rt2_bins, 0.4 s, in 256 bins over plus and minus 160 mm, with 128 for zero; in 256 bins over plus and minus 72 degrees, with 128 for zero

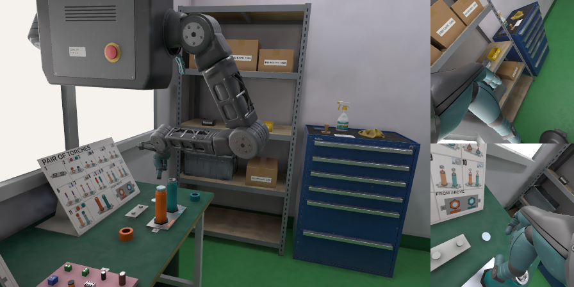R 286 -4 149, -1 0 -100, 89 46 -1, 28, tips 16 17 106, 16 77 107, 6 43 74, -10 40 66. L 680 99 589, 0 1 -100, -82 58 0, 96, tips 15 12 123, 21 -106 124, 4 -106 125, -13 -107 122. Base. Camera -742 -505 563, 94 24 -22, 26 -97 4

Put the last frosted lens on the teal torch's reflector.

0 171 154 102 128 128 68 181 128 128 128 128 128 128 128 128 128 128 128 128 128 128 128 128 128 128 0 128 128 128 128 128 128 128 128 128 128 128 128 128 128 128
